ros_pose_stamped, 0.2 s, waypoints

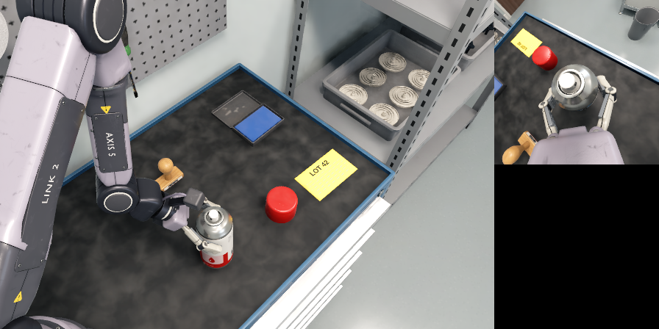R 335 25 116, 52 -46 -72, -67 -74 0, 65. Camera 117 -251 810, 42 39 -82, 71 -71 2
pose: {position: {x: 0.3346, y: 0.0247, z: 0.1157}, orientation: {x: 0.865, y: -0.333, z: 0.351, w: 0.133}}
gripper: {position: 0.0649}

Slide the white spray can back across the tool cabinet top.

pose: {position: {x: 0.3192, y: 0.0454, z: 0.1113}, orientation: {x: 0.863, y: -0.339, z: 0.350, w: 0.134}}
gripper: {position: 0.0552}
